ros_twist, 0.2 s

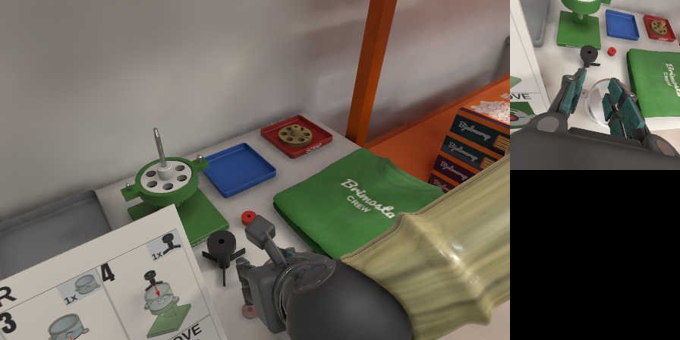R 556 -11 157, 70 -6 -71, -9 -100 -1, 40. Base. Camera 314 109 558, 71 -32 -63, -43 -90 -2

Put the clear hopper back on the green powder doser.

twist: {linear: {x: 0.005, y: 0.000, z: -0.013}, angular: {x: 0.00, y: 0.00, z: 0.00}}
gripper: {position: 0.040}
cmd_vel: {linear: {x: 0.000, y: 0.000}, angular: {z: 0.00}}
